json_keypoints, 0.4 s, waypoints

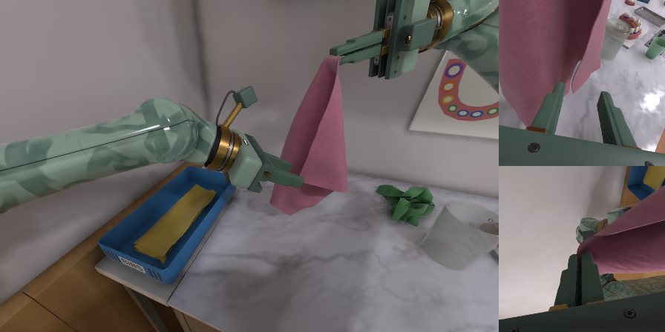R 471 -309 419, 21 94 -26, -6 -25 -97, 3. L 447 -223 235, -16 -87 -47, -98 18 0, 39. Base. Head -25 32. Camera 227 -38 424, 77 -36 -53, -42 -91 0
{"right": {"points": [445.7, -421.9, 449.9, 471.8, -305.9, 430.0, 470.5, -311.5, 408.2]}, "left": {"points": [465.9, -118.5, 291.2, 418.1, -217.3, 234.5, 475.7, -227.8, 234.6]}, "base": [0.0, 0.0, 0.000], "head": [-0.437, 0.558]}

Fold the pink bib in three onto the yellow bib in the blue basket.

{"right": {"points": [445.4, -421.6, 449.7, 471.8, -305.6, 430.5, 470.4, -311.5, 407.6]}, "left": {"points": [460.5, -148.0, 275.8, 412.9, -246.9, 219.1, 470.5, -257.4, 219.2]}, "base": [0.0, -0.1, -0.001]}
